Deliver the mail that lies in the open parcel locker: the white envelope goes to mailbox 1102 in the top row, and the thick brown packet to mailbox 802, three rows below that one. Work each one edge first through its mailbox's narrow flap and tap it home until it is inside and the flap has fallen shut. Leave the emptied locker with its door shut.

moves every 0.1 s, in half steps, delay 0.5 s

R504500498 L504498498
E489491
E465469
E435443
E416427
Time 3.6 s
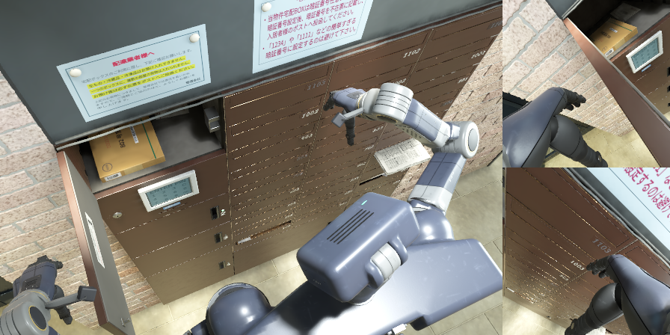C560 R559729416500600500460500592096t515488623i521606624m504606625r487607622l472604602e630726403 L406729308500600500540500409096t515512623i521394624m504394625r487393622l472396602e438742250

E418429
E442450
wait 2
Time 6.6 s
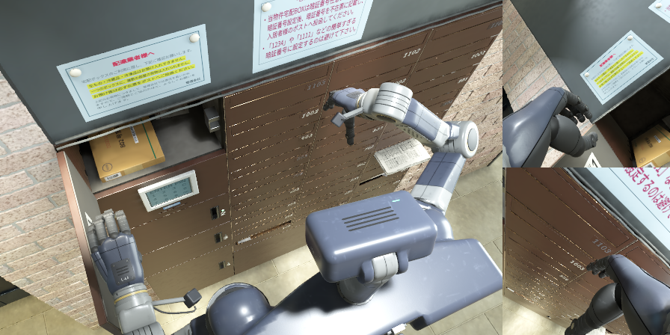C560 R559729416500600500460500592096t515488623i521606624m504606625r487607622l472604602e629726403 L440705336464547581514588455027t515473624i521433625m504431625r488430622l473428609e440778276

L501548590484504491500
L501546590484504491500
L501548590482504491500
L501548590482504491500
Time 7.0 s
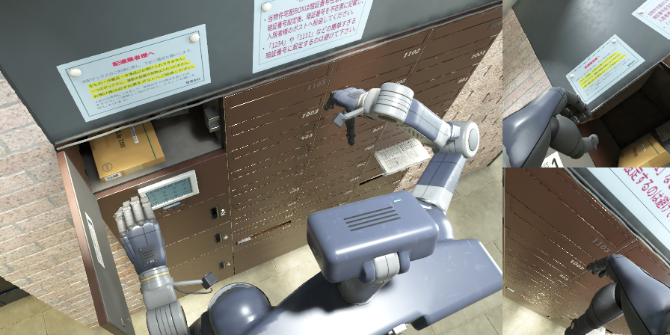C560 R559729416500600500460500592096t515488623i521606624m504606625r487607622l472604602e630726403 L446719351467541585511591460031t515476624i521431625m504431625r488430622l473428609e460799290

L499544591483504493500e487490530
L498542593485504494500e481486530
L496536594487506494500e479482536
L493528598488510497500
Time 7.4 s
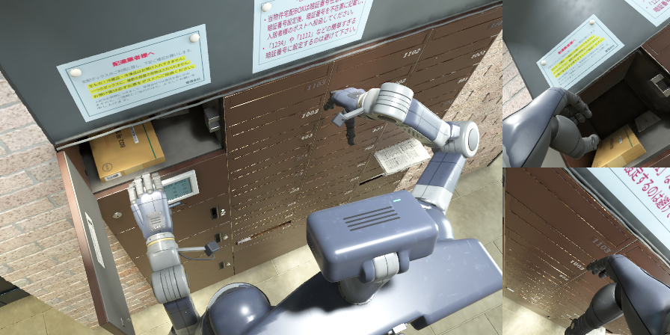C560 R559729416500600500460500592096t515488623i521606624m504606625r487607622l472604602e630726403 L447729369472551581514586451031t515476624i521431625m504431625r488430622l473428609e464801299

L490520599490512497500
L488516601493512496500
L486514600495512496500
L486512600496512499500
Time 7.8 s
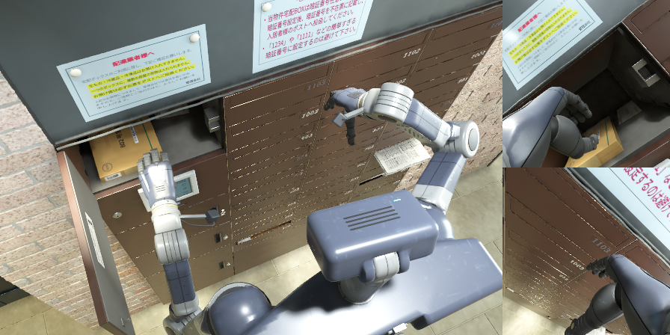C560 R559729416500600500460500592096t515488623i521606624m504606625r487607622l472604602e630726403 L448740390478563575517578440031t515476624i521431625m504431625r488430622l473428609e462799306

L485510602496512499500
L483510601494512498500
L481510601496512499500e478442554
L478508600498510499500e482438555
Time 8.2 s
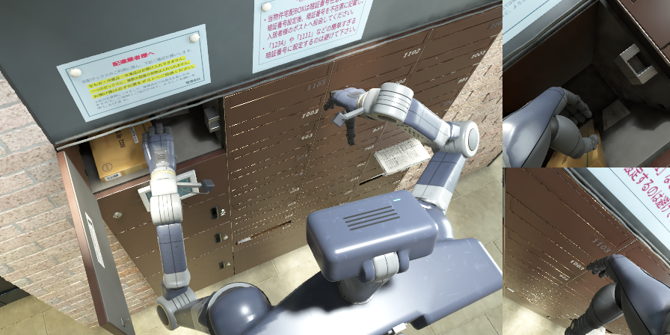C560 R559729416500600500460500592096t515488623i521606624m504606625r487607622l472604602e630726403 L447747415486570570513571431031t515476624i521431625m504431625r488430622l473428609e456793316

L474506599498508499500
L470502597499506498500
L470500589501504498500
L471500579500504500500
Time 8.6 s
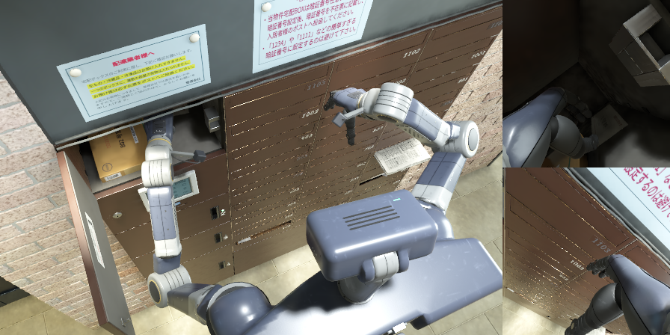C560 R559729416500600500460500592096t515488623i521606624m504606625r487607622l472604602e630726403 L445751438494574568506568427031t515476624i521431625m504431625r488430622l473428609e452783327

L475500564500504500500
L487494532
L495494505
hold
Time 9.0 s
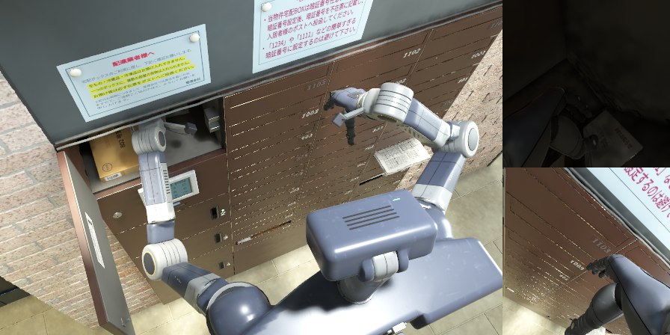C560 R559729416500600500460500592096t515488623i521606624m504606625r487607622l472604602e630726403 L441753461499575566500566425031t515476624i521431625m504431625r488430622l473428609e450769340

L496494493
hold
hold
L499496496
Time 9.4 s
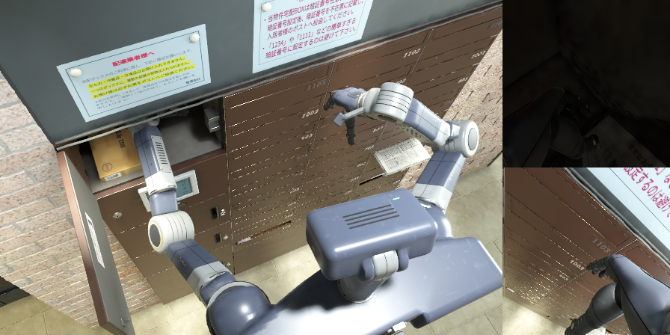C560 R559729416500600500460500592096t515488623i521606624m504606625r487607622l472604602e630726403 L437755476501576565497565424031t515476624i521431625m504431625r488430622l473428609e455757351

L500494494
L500494492
hold
hold
